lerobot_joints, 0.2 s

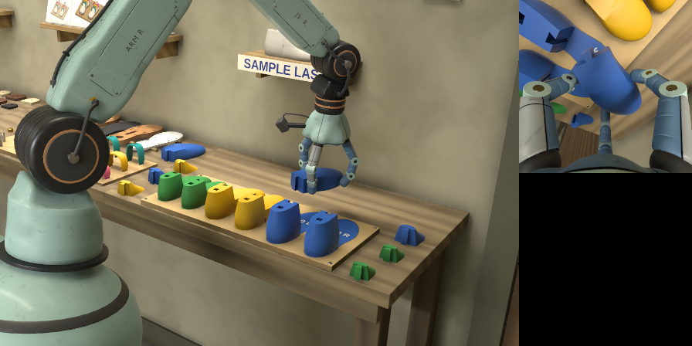R joints 24 23 98 11 50 -39, 449 -187 99, 3 6 -100, 99 14 4, 78, tips 0 -46 147, 43 24 146, -40 23 147. Torso joints 205. Base. Camera -596 -747 552, 77 53 -35, 57 -82 3
{"j1.pos": 24.1, "j2.pos": 22.8, "j3.pos": 98.3, "j4.pos": 10.7, "j5.pos": 49.7, "j6.pos": -38.8, "grip.pos": 55, "thumb_x.pos": 0.0, "thumb_y.pos": -46.0, "thumb_z.pos": 146.5, "index_x.pos": 42.6, "index_y.pos": 23.7, "index_z.pos": 146.3, "middle_x.pos": -40.1, "middle_y.pos": 22.9, "middle_z.pos": 146.5, "t1.pos": 205.0, "forward.pos": 0.0, "left.pos": 0.0, "turn_left.pos": 0.0}

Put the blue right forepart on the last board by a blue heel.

{"j1.pos": 30.2, "j2.pos": 23.1, "j3.pos": 96.3, "j4.pos": 11.2, "j5.pos": 53.3, "j6.pos": -60.3, "grip.pos": 45, "thumb_x.pos": 0.0, "thumb_y.pos": -39.8, "thumb_z.pos": 145.1, "index_x.pos": 31.2, "index_y.pos": 17.7, "index_z.pos": 145.2, "middle_x.pos": -30.5, "middle_y.pos": 21.1, "middle_z.pos": 145.5, "t1.pos": 205.1, "forward.pos": 0.2, "left.pos": 0.0, "turn_left.pos": 0.0}
